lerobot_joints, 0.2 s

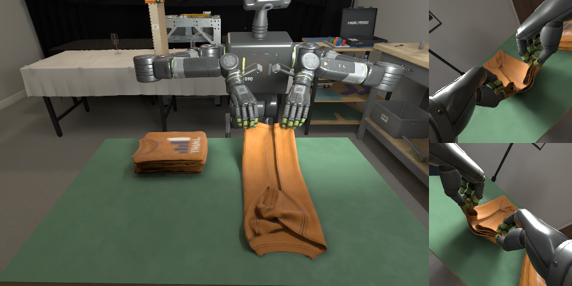R joints 103 44 -88 133 -131 73 -100, 456 -58 109, 15 17 -97, 94 29 20, 0, tips 16 43 122, 20 57 125, 5 57 125, -13 52 121, -28 55 110. L joints 93 44 -77 133 48 -78 75, 457 62 109, 16 -16 -97, -94 29 -20, 0, tips 16 -46 121, 21 -59 126, 4 -55 124, -12 -52 122, -28 -54 109. Torso joints 181. Base. Camera 1265 -152 510, -86 -4 -51, -3 100 -2
{"right_j1.pos": 102.9, "right_j2.pos": 44.0, "right_j3.pos": -87.8, "right_j4.pos": 133.0, "right_j5.pos": -130.8, "right_j6.pos": 72.7, "right_j7.pos": -99.8, "right_grip.pos": 0, "right_thumb_x.pos": 15.6, "right_thumb_y.pos": 43.1, "right_thumb_z.pos": 122.3, "right_index_x.pos": 20.4, "right_index_y.pos": 57.1, "right_index_z.pos": 124.9, "right_middle_x.pos": 4.5, "right_middle_y.pos": 57.0, "right_middle_z.pos": 124.6, "right_ring_x.pos": -12.7, "right_ring_y.pos": 52.5, "right_ring_z.pos": 121.4, "right_little_x.pos": -27.7, "right_little_y.pos": 54.5, "right_little_z.pos": 109.6, "left_j1.pos": 93.2, "left_j2.pos": 44.0, "left_j3.pos": -77.4, "left_j4.pos": 133.3, "left_j5.pos": 47.7, "left_j6.pos": -78.0, "left_j7.pos": 74.8, "left_grip.pos": 0, "left_thumb_x.pos": 16.0, "left_thumb_y.pos": -45.9, "left_thumb_z.pos": 121.4, "left_index_x.pos": 20.5, "left_index_y.pos": -59.0, "left_index_z.pos": 125.6, "left_middle_x.pos": 3.6, "left_middle_y.pos": -55.5, "left_middle_z.pos": 124.4, "left_ring_x.pos": -12.4, "left_ring_y.pos": -51.9, "left_ring_z.pos": 122.0, "left_little_x.pos": -27.8, "left_little_y.pos": -53.8, "left_little_z.pos": 109.2, "t1.pos": 180.6, "forward.pos": 0.0, "left.pos": 0.0, "turn_left.pos": 0.0}

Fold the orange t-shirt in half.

{"right_j1.pos": 104.3, "right_j2.pos": 44.0, "right_j3.pos": -86.7, "right_j4.pos": 131.6, "right_j5.pos": -127.9, "right_j6.pos": 72.7, "right_j7.pos": -101.1, "right_grip.pos": 0, "right_thumb_x.pos": 16.1, "right_thumb_y.pos": 48.0, "right_thumb_z.pos": 120.6, "right_index_x.pos": 20.8, "right_index_y.pos": 52.2, "right_index_z.pos": 122.8, "right_middle_x.pos": 4.6, "right_middle_y.pos": 54.9, "right_middle_z.pos": 123.6, "right_ring_x.pos": -12.7, "right_ring_y.pos": 52.4, "right_ring_z.pos": 121.4, "right_little_x.pos": -27.7, "right_little_y.pos": 54.5, "right_little_z.pos": 109.6, "left_j1.pos": 94.5, "left_j2.pos": 43.8, "left_j3.pos": -76.2, "left_j4.pos": 131.6, "left_j5.pos": 50.7, "left_j6.pos": -77.9, "left_j7.pos": 73.1, "left_grip.pos": 0, "left_thumb_x.pos": 17.5, "left_thumb_y.pos": -61.5, "left_thumb_z.pos": 114.1, "left_index_x.pos": 19.9, "left_index_y.pos": -44.0, "left_index_z.pos": 119.6, "left_middle_x.pos": 4.1, "left_middle_y.pos": -49.8, "left_middle_z.pos": 121.6, "left_ring_x.pos": -12.4, "left_ring_y.pos": -51.8, "left_ring_z.pos": 122.0, "left_little_x.pos": -27.7, "left_little_y.pos": -53.7, "left_little_z.pos": 109.3, "t1.pos": 180.7, "forward.pos": 0.0, "left.pos": 0.0, "turn_left.pos": 0.0}
